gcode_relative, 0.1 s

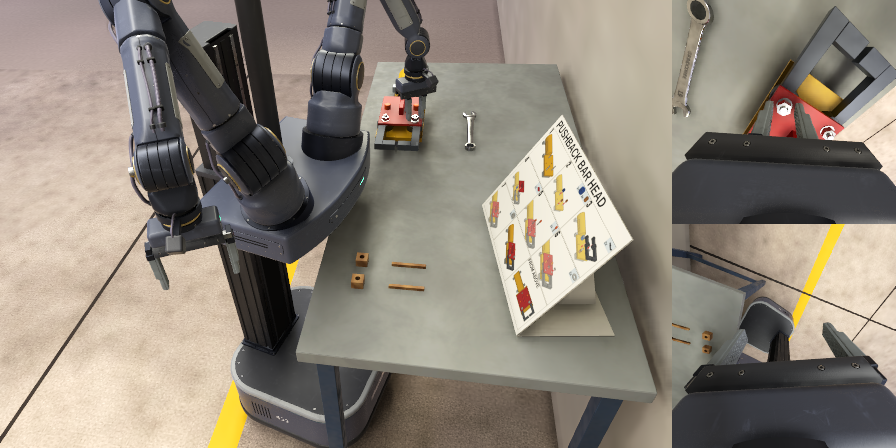R 97 -450 1075, 0 0 -100, -76 -65 0, 110. L 182 459 911, 0 0 -100, -72 -69 0, 30. Base. Camera 613 -903 1712, -36 67 -65, 90 42 -7

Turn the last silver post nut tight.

T1 G91 G1 X0.3 Y-0.2 Z-0.1
T2 G91 G1 X0.3 Y-0.7 Z0.7 A-0.1 B0.0 C11.6 S30.0
